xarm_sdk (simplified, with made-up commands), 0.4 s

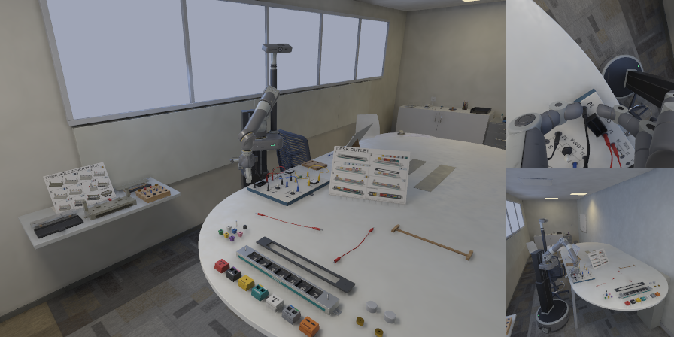R 588 -179 85, -16 1 -99, -99 2 16, 21, tips 0 -23 158, 30 125 157, 0 21 160, -30 120 161. Base. Camera 2302 -458 798, -92 17 -35, 19 98 -2
arm.set_servo_cartesian([588.3, -179.1, 85.3, 171.1, 0.4, -91.2])
arm.set_gripper_position(115)
arm.move_thumb(0.0, -23.1, 157.8)
arm.move_index(30.3, 124.6, 157.1)
arm.move_middle(0.0, 20.8, 160.3)
arm.move_ring(-30.3, 120.2, 161.0)
base.move(0.0, 0.0, 0.0)

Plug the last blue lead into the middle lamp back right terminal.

arm.set_servo_cartesian([573.9, -159.0, 188.5, 170.9, 1.3, -87.6])
arm.set_gripper_position(114)
arm.move_thumb(0.0, -23.7, 158.6)
arm.move_index(30.3, 125.1, 156.8)
arm.move_middle(0.0, 20.6, 160.4)
arm.move_ring(-30.3, 122.2, 158.8)
